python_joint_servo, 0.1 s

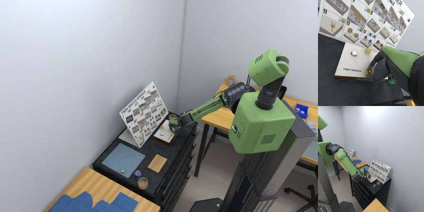R joints -30 45 109 -69 89, 296 -452 948, -1 -1 -100, 46 -89 0, 9, tips 12 29 124, 17 62 126, 7 44 69, -10 42 61. Torso joints 926. Base. Camera 602 623 2147, -14 -74 -66, -99 17 2
arm.servo_j([-0.532, 0.778, 1.896, -1.201, 1.550])
arm.gripper.move(0.009)
arm.move_thumb(0.012, 0.029, 0.124)
arm.move_index(0.017, 0.062, 0.126)
arm.move_middle(0.007, 0.044, 0.069)
arm.move_ring(-0.010, 0.042, 0.061)
torso.move(0.926)
base.move(0.000, 0.000, 0.000)

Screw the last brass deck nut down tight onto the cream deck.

arm.servo_j([-0.531, 0.778, 1.897, -1.203, 1.550])
arm.move_thumb(0.015, 0.027, 0.124)
arm.move_index(0.015, 0.064, 0.126)
